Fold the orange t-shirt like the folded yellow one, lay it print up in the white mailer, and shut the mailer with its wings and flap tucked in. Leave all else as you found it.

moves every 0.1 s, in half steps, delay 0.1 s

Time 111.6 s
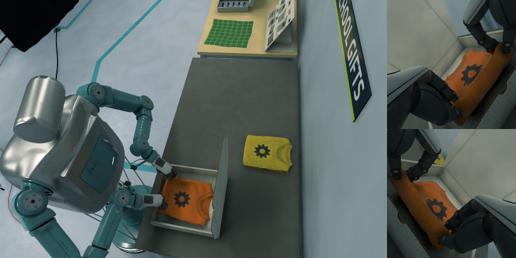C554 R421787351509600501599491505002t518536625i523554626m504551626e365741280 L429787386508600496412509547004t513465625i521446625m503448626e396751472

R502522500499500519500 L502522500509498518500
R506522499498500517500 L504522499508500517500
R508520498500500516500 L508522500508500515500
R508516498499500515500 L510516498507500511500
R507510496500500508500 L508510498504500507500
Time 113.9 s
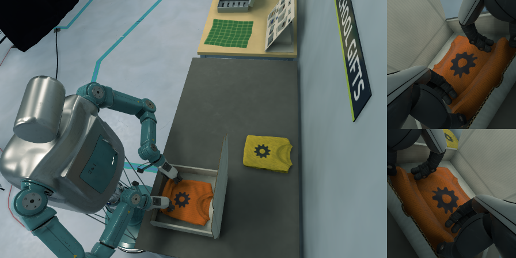C554 R422794350491600499599509505038t515520624i521573626m504572626e370740283 L430794386492600504412491547038t515480624i521425626m504429625e399751467

Li500501500
L500498498t500499500m500499500
R500500500
hold
R500498500 L500498500
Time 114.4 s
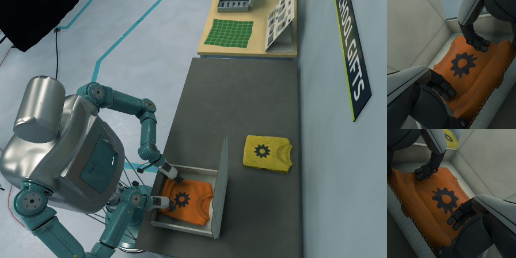C554 R422793350491600499599509505045t515517624i521577625m504577625e370740283 L430793385492600504412491547045t515483624i521423626m504423625e399751467

R500496500 L500496500
R500492500e507492496 L500494500
R500490500 L500490500
R498486500501500498500 L498484500500500498500
R498480500501500496500 L498480500499500496500e507492504
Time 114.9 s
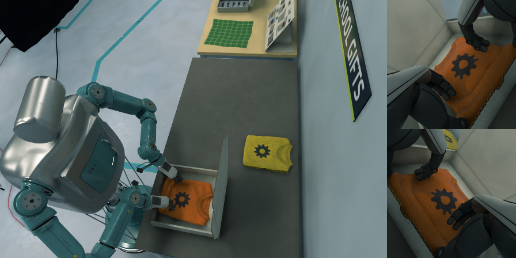C554 R422791350492600500600508505046t515517624i521577625m504577625e371739282 L430791385493600504412492547045t515483624i521423626m504423625e400751467

R498476500501500496500 L499476502499500496500
R500474500499500496500 L500474502497500497500
R504472499499500496500 L506472499497500497500
R514472497501500496500 L514472497499500496500
R523476494501500496500 L523476494499500496500
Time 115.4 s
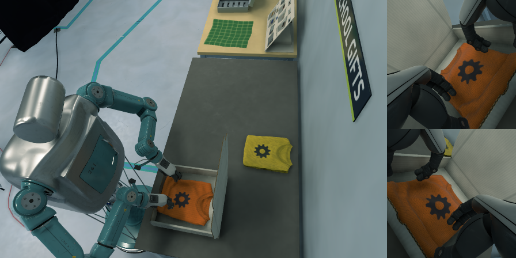C554 R423784350496600500600504505046t515517624i521577625m504577625e371737281 L431784385497600502412496547045t515483624i521423626m504423625e402749468

R533482492501500496500 L531482492497500495500
R537490493500500494500 L537490491
R537496493 L539498490497500497500
R535502491 L537502493
R529504493 L528504495
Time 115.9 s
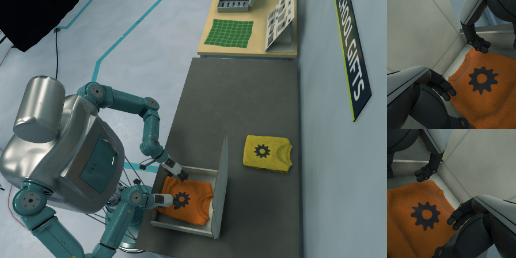C554 R432782348500600500600500505046t515517624i521577625m504577625e373736281 L440782383500600500412500547045t515483624i521423626m504423625e405748466

R516504496 L514504497
hold
hold
R506504499t500498500i500501500m500502500 L506504499t500502500i500498500m500499500
R514508497t500493500i500507500m500507500 L514508497t500507500i500493500m500493500
R522514497500498500500t500493500m500507500 L521512493500502500500t500507500i500493500
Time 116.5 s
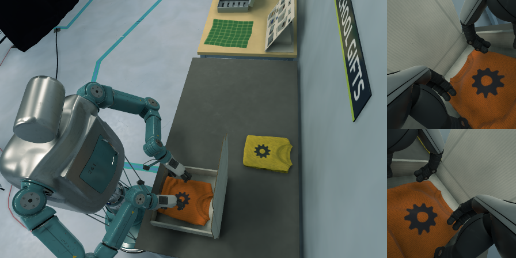C554 R435783347500600500600500505046t515516624i521577625m504577625e374735282 L443783383500600500412500547046t515483624i521423626m504423625e406747465

R526518496 L525516492500504500500
R528520495e510498506 L527522493
R526522496e510498506 L525524494500502500500
R520526497500498498500 L519526493500504500500t500501500
R516530498 L515530494
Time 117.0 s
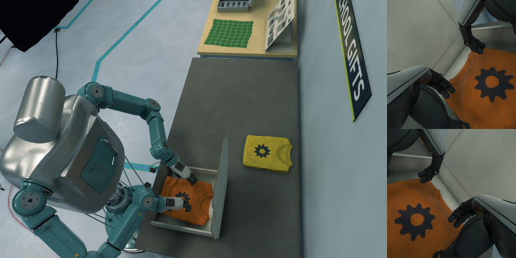C554 R442788346500600500600500506060t515509624i521584625m504584625e376735284 L450788381500600500413500549059t515490624i521416626m504416625e407747462

R512532497 L512532497
R510532498500500500500 L510532500
R506530499 L506530500e498502499
R502528500 L502526500e498502499
R500520500 L502520500e498502499
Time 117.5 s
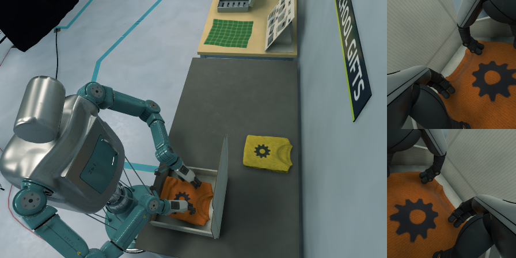C554 R445796346500600500600500507060t515509624i521584625m504584625e376738286 L453796380500600500413500550060t515491624i521416626m504416625e406748461

R500514500 L500516500
hold
hold
hold
hold
R500504500 L500504500
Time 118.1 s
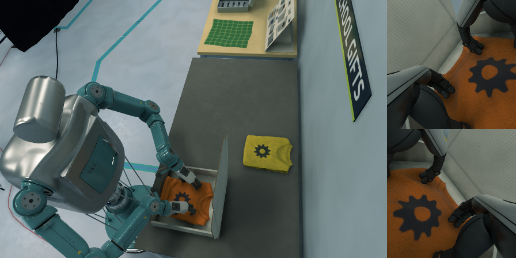C554 R445799346500600500600500507060t515509624i521584625m504584625e376739287 L453799380500600500413500550060t515491624i521416626m504416625e406749461

R502506500 L502506500
R504506499 L504506499
R506504499 L506504499
R510502498 L510502498
R514500497 L514500497
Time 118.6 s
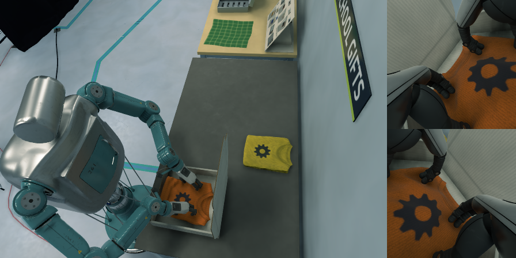C554 R446800346500600500600500507060t515509624i521584625m504584625e376739287 L454800380500600500413500550060t515491624i521416626m504416625e406749461

R516500496m501501500 L516500496m500499500
R516500496i500500501 L516500496
R516500496 L516500496
R517500496m500500501 L518500498
R516500496 L516502498
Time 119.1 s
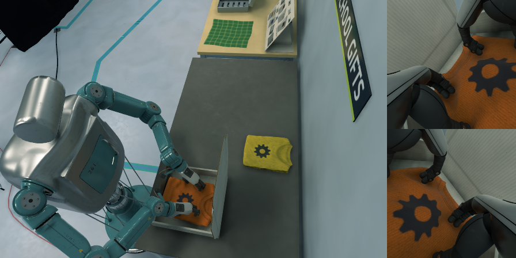C554 R450800345500600500600500507061t515509624i521584626m505585625e377738288 L458800379500600500413500550060t515491624i521416626m504416625e408748459

R514500497i500501500 L514502497
R512502497 L512500497m500499501
R510502498 L508500498t501499501
hold
L502500500t501499500
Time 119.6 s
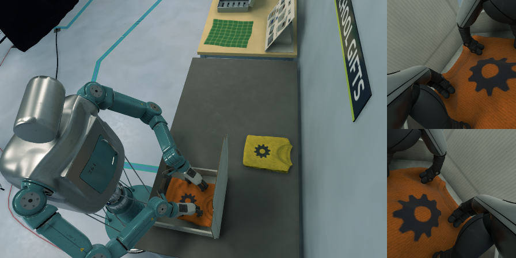C554 R453800344500600500600500507060t515509624i521584626m505584626e379738289 L461800378500600500413500550060t516491625i521416626m504415626e409747457

Rm499501499 Lt500500499m500501500
Lt500497500i500503500m500502500
Ri501501499 Lt500492500i500507500m500504499
Lt500494500i500505500
L500502500m500503500
Ri500501500 Li500502500m500504500
hold
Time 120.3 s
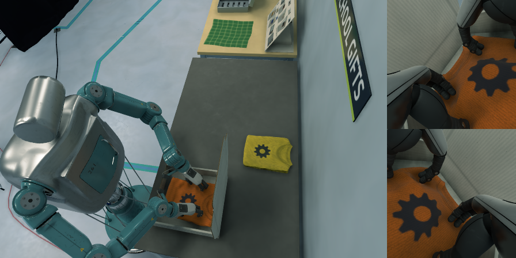C554 R453800344500600500600500507061t515509624i522584625m504585625e379738289 L461800378500600500413500550050t516485625i521421626m504419625e409747457

hold
Ri499501500 Li500502500m500502500
Rm500500501
hold
Ri500500501m501500501 Lt500499500m500501500
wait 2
Lm500501500
hold
Rm500500499
hold
Ri500500499
hold
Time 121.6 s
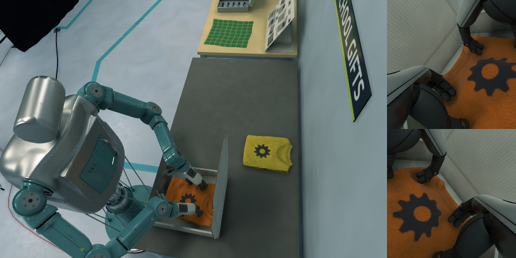C554 R453800344500600500600500507061t515509624i521584625m505584625e379738289 L461800378500600500413500550047t516485625i521423626m504424625e409747457

Rm499500500
hold
hold
hold
hold
hold
hold
Ri500500501m501500501
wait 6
Ri501500499
Rm499500499
hold
Ri500501500
R498492500t500506500i499494500m500495500 L500492500500500498500
R498476500500502498500 L498472500500502498500
R498454500501502496500e502484483 L497450503497504497500t500498500m500499500
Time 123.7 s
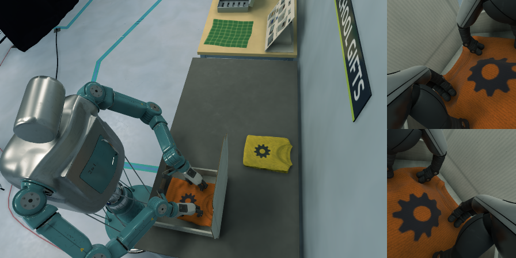C554 R453799344500600500600500507058t515510624i521583625m504583625e379738289 L461799378500600500413500550046t516485625i521424626m504424625e409747457

R498430500500502494500t501500500i500500501m501500500e505476478 L497432505497504495500i500499500m500499500
R498416500500504492500t500506500i500496500m500498500e505474480 L501426512494508491500
R500412502501506487500t500501500i500498500m500499500e506478484 L506428523491516488500
R503414503501508485500t500503500i500498500e509478487 L511434536491520488500
R507414504499508488500t500509499i500494499m500496500 L515438544491520488500
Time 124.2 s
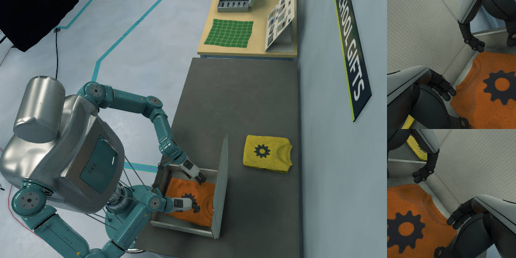C554 R453781344508600500600492504046t515517624i521576625m504579625e380732284 L461782381507600495418509556045t516483625i521423626m504423625e411743465

R509416504500506490500t500501500i500499500m500500501 L518442547489516488500
R507420504500504490500t500498500i500502500m500499500 L517448545487512491500
R507426504500506490500 L519452543482504494500
R509430504500506490500 L521456542475494500500
R509432504500506490500 L525460543470488503500
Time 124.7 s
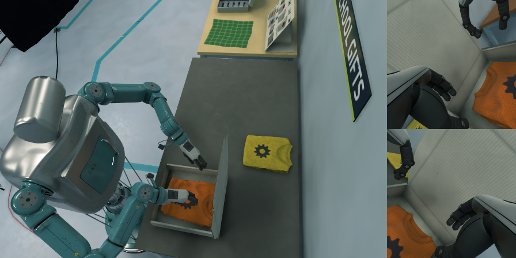C554 R455759345518598500598482498044t515518624i521576625m504577625e384727283 L466767392516597482427524564045t516483625i521423626m504423625e409734482

R510432506500504492500e522472505 L529460542467486502500
R514432505500504492500e522468507 L531460542469486501500e479478540
R515432502498506492500e523468509 L535460543472486503500
R515432502498506492500 L535460541470486503500
R516434504500506492500 L534464539470486503500
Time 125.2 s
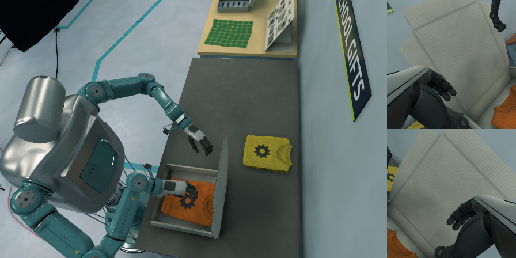C554 R458740346527596498596473493045t515517624i521577625m504577625e389719285 L474756403517589458419537546045t516483625i521423626m504423625e404729493

R516432504500506490500 L533466535470486503500
R517434504498504490500 L532468531470486503500
R519432503498506492500 L531468525471488507500
R522428505500506492500e526456520 L534468522475490515500
R526422506500506492500 L536466522476492518500
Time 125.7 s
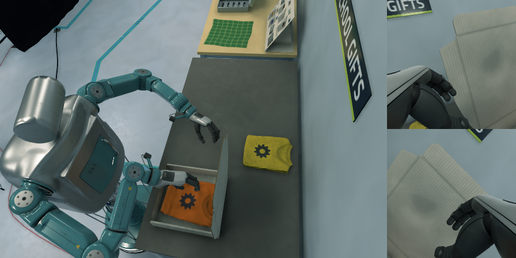C554 R464720347535594495593465488045t515517624i521577625m504577625e396709290 L483745411519574435412542522045t516483625i521423626m504423625e401725498

R528422505498506492500 L536468520476492520500
R530424505498506492500 L535468518476492520500
R532426504498506492500 L533470517474494521500
R532436502498506492500 L532474513474494521500
R530450503498506492500 L529480509474492521500
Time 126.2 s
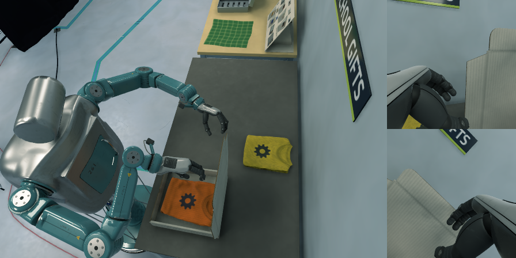C554 R471702348540591493590459484045t515517624i521577625m504577625e401700296 L492737415512562422405530509045t516483625i521423626m504423625e404722497

R533464500499506494500 L526482504477492522500
R541478498501504496500 L527482500477494522500
R545488497 L528482495479496522500
R544494495500500500500e506484515 L525486492482496521500
R536496495e505484513 L517492494485496516500
